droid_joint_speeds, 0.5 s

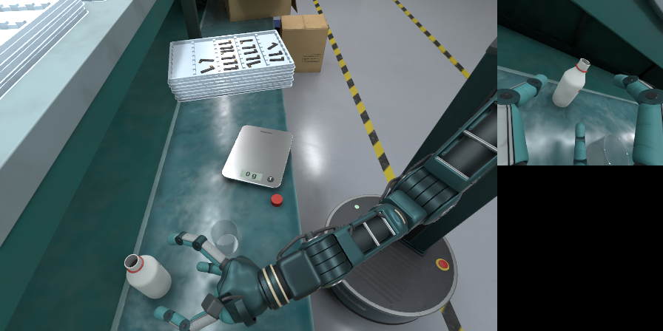R joints 14 29 76 -16 -28 116, 690 -277 120, 44 -86 -26, -89 -46 0, 114, tips 0 -65 153, 56 32 152, -56 32 152. Torso joints 552. Camera 691 -82 584, -42 -47 -77, -71 70 -4

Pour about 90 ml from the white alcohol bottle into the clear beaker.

[0.00, 0.00, 0.02, 0.01, -0.02, -0.01, 0.23, 0.000, 0.000, 0.000, 0.000, 0.000, 0.000, 0.000, 0.000, 0.000, -0.071]
